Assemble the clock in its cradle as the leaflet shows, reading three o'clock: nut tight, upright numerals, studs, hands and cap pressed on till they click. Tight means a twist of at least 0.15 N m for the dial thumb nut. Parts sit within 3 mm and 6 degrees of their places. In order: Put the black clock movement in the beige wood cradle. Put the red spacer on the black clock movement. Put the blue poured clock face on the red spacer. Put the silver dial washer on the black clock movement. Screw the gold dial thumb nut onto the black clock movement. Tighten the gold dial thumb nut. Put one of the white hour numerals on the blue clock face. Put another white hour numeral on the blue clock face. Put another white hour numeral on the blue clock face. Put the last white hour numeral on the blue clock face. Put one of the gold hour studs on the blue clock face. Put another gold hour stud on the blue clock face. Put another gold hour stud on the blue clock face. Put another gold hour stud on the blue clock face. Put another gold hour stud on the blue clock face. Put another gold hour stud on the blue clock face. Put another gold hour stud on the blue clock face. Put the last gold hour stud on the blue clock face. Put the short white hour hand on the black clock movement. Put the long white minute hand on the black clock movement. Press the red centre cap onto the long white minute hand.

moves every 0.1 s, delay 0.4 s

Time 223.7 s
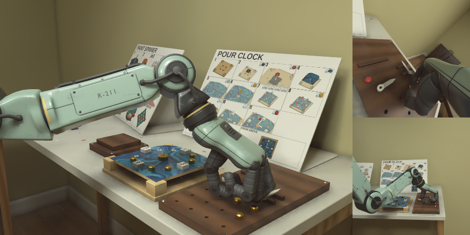C514 R528578410500600500591500458008t522537628i524576630m508553589r487548580e416532399

hold
Rt500503500i501495500
Rt500502500i500495500
Rt500502500i500495500
Rt500499500i500499500
Rt500502498i500498498m500500499r500500499
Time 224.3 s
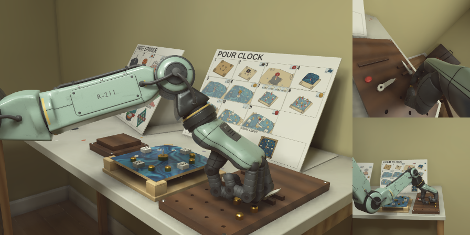C514 R528578410500600500591500458001t522541628i525570631m508553589r487548580e416532399

R500501500t501505497i501495497m500500496r500500496
Rt501507497i501494497
R500499500i501494497m500500496r500500496
R500495500t501508497i502493496m500500496r500500497
R499491501i502492496m500500496r500500497
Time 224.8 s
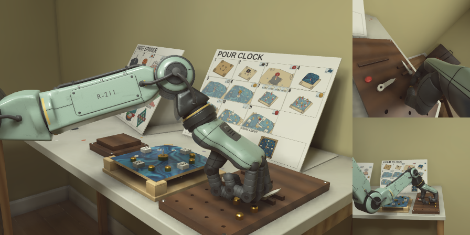C514 R528578410500600500591500458001t522541628i524568631m508553588r487548578e416532399

R493490507i501492496m500500496r500501497
R485490516m500500496r500501497
R474492526
R466492534m500500497r500501497
R463493537501500501500
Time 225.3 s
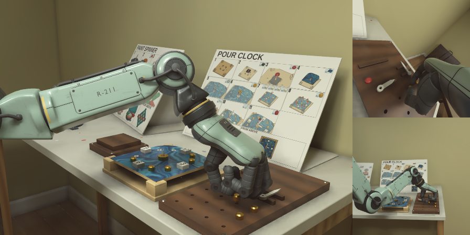C514 R527575411500600500591500458000t522541629i525568631m508553581r487548573e415532400

R462493538m500501498r500501498
R462493539
R462493539m500501499r500502499
R461495539500500502500
R461497539
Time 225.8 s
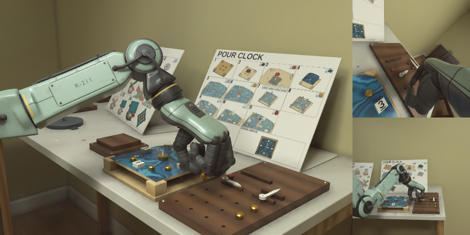C514 R509570428500600501591500458001t522541629i524568631m508553577r487550569e404536403

R462498539
R462500538
R466501534
R473502528
R483506518501500502500
